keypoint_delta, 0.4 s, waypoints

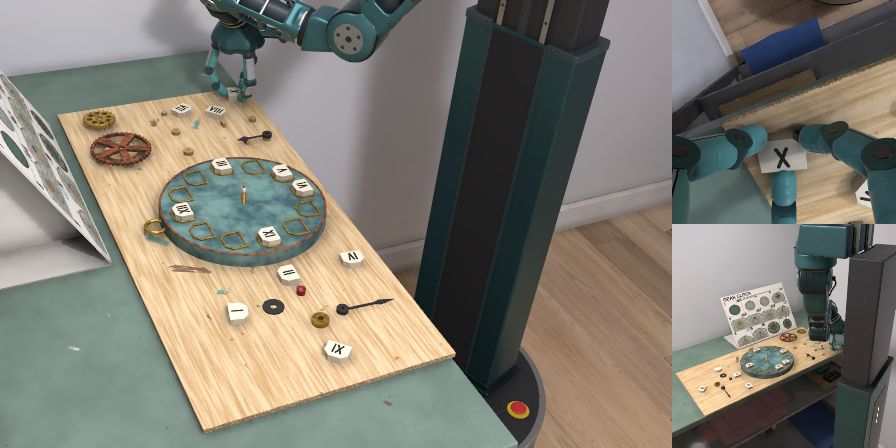R -119 863 1573, 0 100 0, -44 0 -90, 28, tips 0 -22 153, 19 11 153, -20 12 153. Base. Camera 889, 5 60 80, 100 -9 0

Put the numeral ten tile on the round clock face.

R521473468452494509464494539t500505498i493496497m507496497 B500500500
